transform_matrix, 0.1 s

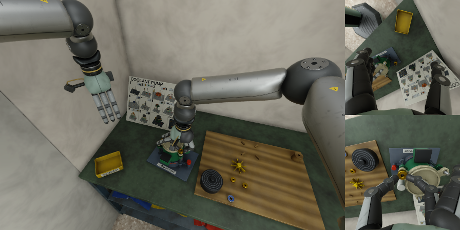R 510 -46 1036, -1 1 -100, 42 91 1, 15, tips 0 -17 145, 23 102 129, 0 15 146, -23 99 132. L 587 246 1225, -1 0 -100, 87 49 0, 126, tips 0 76 145, 23 -74 147, 0 -74 147, -23 -74 147. Base. Head -1 45. Camera 138 -1 1623, 70 -1 -71, -2 -100 0
right matrix: -0.909 0.417 -0.006 0.510 0.417 0.909 0.012 -0.046 0.010 0.009 -1.000 1.036; gripper: 0.015; thumb: 0.000 -0.017 0.145; index: 0.023 0.102 0.129; middle: 0.000 0.015 0.146; ring: -0.023 0.099 0.132
left matrix: -0.492 0.870 -0.007 0.587 0.870 0.492 0.003 0.246 0.006 -0.005 -1.000 1.225; gripper: 0.126; thumb: 0.000 0.076 0.145; index: 0.023 -0.074 0.147; middle: 0.000 -0.074 0.147; ring: -0.023 -0.074 0.147
base: 0.000 0.000 0.000
head: -0.019 0.786

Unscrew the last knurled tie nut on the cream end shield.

right matrix: -0.613 0.790 0.000 0.510 0.790 0.613 0.012 -0.046 0.009 0.008 -1.000 1.036; thumb: 0.000 -0.018 0.145; ring: -0.023 0.103 0.129
left matrix: -0.492 0.870 -0.007 0.587 0.871 0.492 0.002 0.246 0.005 -0.005 -1.000 1.225
